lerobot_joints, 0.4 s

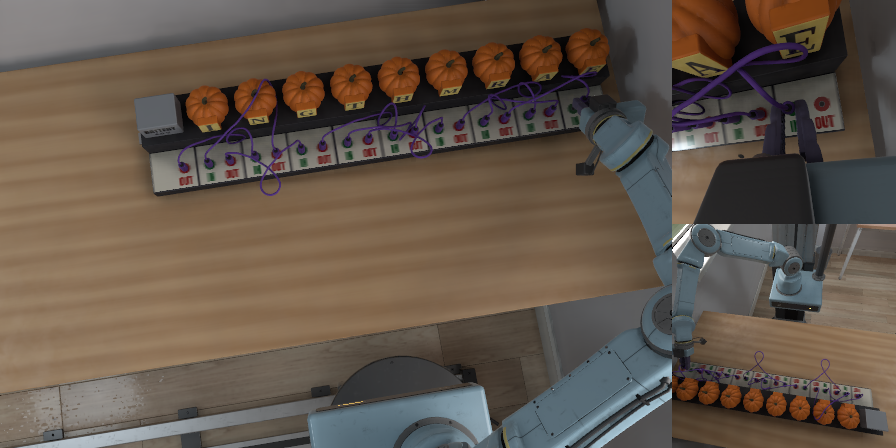R joints 62 59 40 84 -13 14 -42, 655 -375 77, 69 1 -72, -1 -100 -1, 11. Torso joints 531. Base. Camera 335 139 1200, 15 -3 -99, -16 -99 0
{"j1.pos": 61.7, "j2.pos": 58.7, "j3.pos": 39.8, "j4.pos": 84.0, "j5.pos": -12.6, "j6.pos": 13.6, "j7.pos": -42.5, "grip.pos": 16, "t1.pos": 530.6, "forward.pos": 0.0, "left.pos": 0.0, "turn_left.pos": 0.0}

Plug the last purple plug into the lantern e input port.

{"j1.pos": 61.7, "j2.pos": 60.2, "j3.pos": 39.6, "j4.pos": 84.2, "j5.pos": -12.7, "j6.pos": 12.1, "j7.pos": -42.5, "grip.pos": 0, "t1.pos": 530.6, "forward.pos": 0.0, "left.pos": 0.1, "turn_left.pos": 0.0}
